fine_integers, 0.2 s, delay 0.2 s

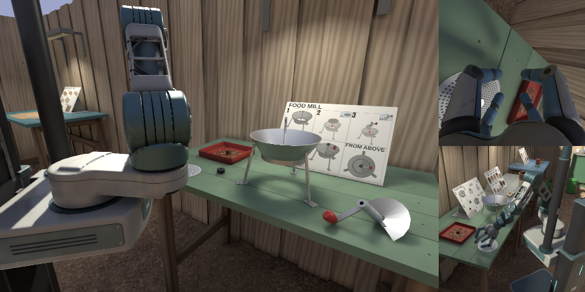R 266 463 72, 27 64 -72, 85 20 49, 57, tips 0 -38 158, 37 0 158, 0 38 157, -38 0 157. Base. Camera 243 -495 373, 20 94 -29, 98 -21 -1
26597,46257,7151,-15463,-23150,-11089,5696,0,-3824,15779,3744,0,15754,0,3772,15747,-3769,0,15739,0,0,0

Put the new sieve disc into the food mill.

26629,45548,6979,-15501,-23154,-11086,5660,0,-3869,15726,3779,0,15763,0,3747,15763,-3836,0,15809,22,2,-1
